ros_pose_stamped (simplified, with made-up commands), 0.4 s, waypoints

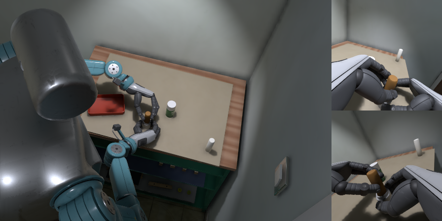R 445 130 29, 47 78 -42, 86 -51 0, 27, tips 15 26 124, 20 67 125, 5 69 125. L 449 132 72, -21 -79 -57, -97 26 0, 18, tips 15 -27 125, 24 -59 126, 7 -62 125. Base. Camera 56 -473 1201, 34 44 -83, 87 -49 10
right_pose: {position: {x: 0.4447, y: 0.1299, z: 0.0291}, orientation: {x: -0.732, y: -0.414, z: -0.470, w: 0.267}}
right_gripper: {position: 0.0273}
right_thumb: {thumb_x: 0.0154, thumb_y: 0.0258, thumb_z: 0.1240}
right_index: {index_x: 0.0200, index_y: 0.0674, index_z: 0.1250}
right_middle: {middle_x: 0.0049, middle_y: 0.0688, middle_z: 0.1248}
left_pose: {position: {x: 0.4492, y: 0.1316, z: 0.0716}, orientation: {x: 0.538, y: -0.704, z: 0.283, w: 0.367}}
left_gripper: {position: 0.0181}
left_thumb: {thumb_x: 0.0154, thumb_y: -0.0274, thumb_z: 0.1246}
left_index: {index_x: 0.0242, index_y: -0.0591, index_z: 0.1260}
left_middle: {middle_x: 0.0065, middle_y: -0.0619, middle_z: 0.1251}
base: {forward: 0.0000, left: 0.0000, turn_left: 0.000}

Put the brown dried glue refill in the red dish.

right_pose: {position: {x: 0.4450, y: 0.1306, z: 0.0280}, orientation: {x: -0.732, y: -0.414, z: -0.471, w: 0.267}}
right_gripper: {position: 0.0121}
right_thumb: {thumb_x: 0.0164, thumb_y: 0.0578, thumb_z: 0.1120}
right_index: {index_x: 0.0197, index_y: 0.0454, index_z: 0.1171}
right_middle: {middle_x: 0.0052, middle_y: 0.0571, middle_z: 0.1209}
left_pose: {position: {x: 0.4489, y: 0.1324, z: 0.0934}, orientation: {x: 0.538, y: -0.704, z: 0.283, w: 0.367}}
left_gripper: {position: 0.0000}
left_thumb: {thumb_x: 0.0191, thumb_y: -0.0617, thumb_z: 0.1112}
left_index: {index_x: 0.0213, index_y: -0.0443, index_z: 0.1194}
left_middle: {middle_x: 0.0051, middle_y: -0.0450, middle_z: 0.1173}
base: {forward: -0.0001, left: 0.0001, turn_left: 0.000}
